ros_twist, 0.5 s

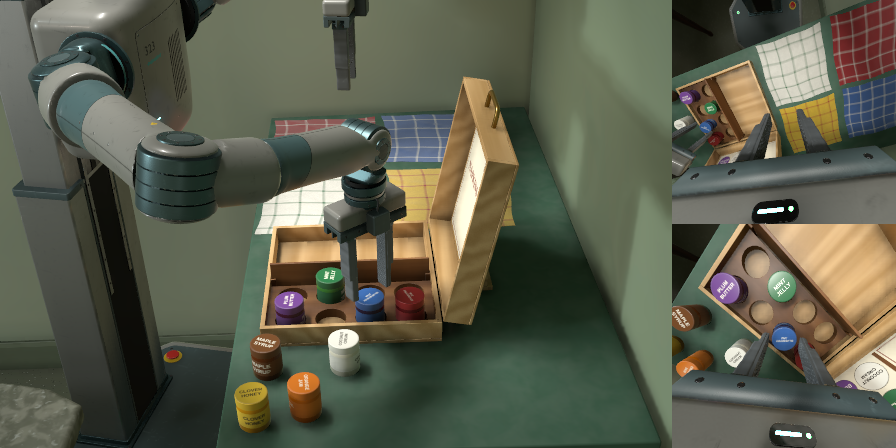R 554 -254 889, 0 0 -100, 67 74 0, 55. L 448 89 1108, 0 -1 -100, -5 100 -1, 47. Base. Camera 829 -1424 1751, -23 82 -52, 97 23 -5

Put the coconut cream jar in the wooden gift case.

right_twist: {linear: {x: -0.013, y: -0.070, z: 0.041}, angular: {x: 0.00, y: 0.00, z: 0.00}}
right_gripper: {position: 0.063}
left_twist: {linear: {x: 0.000, y: 0.000, z: 0.000}, angular: {x: 0.00, y: 0.00, z: 0.00}}
left_gripper: {position: 0.047}
cmd_vel: {linear: {x: 0.000, y: 0.000}, angular: {z: 0.000}}
